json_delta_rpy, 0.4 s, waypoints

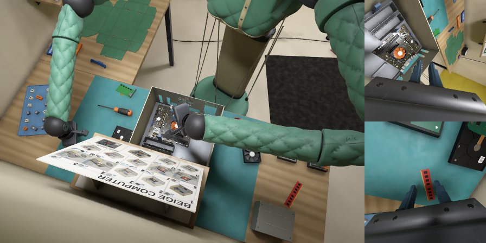R 956 -296 80, -1 0 -100, 69 72 0, 46. L 640 48 293, -17 -64 -75, -43 -64 64, 18. Base. Camera 901 297 1138, -28 -23 -93, -60 80 -1

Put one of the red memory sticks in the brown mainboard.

{"right": {"position": {"x": 10.6, "y": -6.2, "z": -0.6}, "rotation": {"roll": -0.2, "pitch": -0.4, "yaw": -0.5}}, "left": {"position": {"x": -1.1, "y": 0.3, "z": -0.3}, "rotation": {"roll": 0.0, "pitch": 0.1, "yaw": 0.0}}}
